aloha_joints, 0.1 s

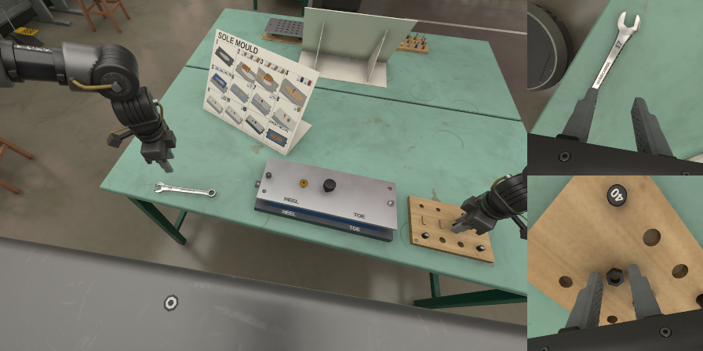R joints 80 60 -122 83 -50 -1 60, 449 -528 830, 0 0 -100, -82 58 0, 29. L joints 96 47 -118 111 -66 -5 78, 463 341 948, 0 0 -100, 96 29 0, 38. Torso joints 833. Base. Head 9 59. Camera 118 11 1514, 52 8 -85, 15 -99 0
[1.668, 0.825, -2.065, 1.932, -1.151, -0.083, 1.365, 0.35, 1.404, 1.044, -2.127, 1.452, -0.871, -0.009, 1.046, 0.26, 0.833, 0.000, 0.000, 0.000, 0.155, 1.021]

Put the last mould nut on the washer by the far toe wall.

[1.668, 0.825, -2.065, 1.932, -1.151, -0.083, 1.365, 0.35, 1.405, 1.044, -2.127, 1.453, -0.873, -0.009, 1.046, 0.00, 0.833, 0.000, 0.000, 0.000, 0.154, 1.021]
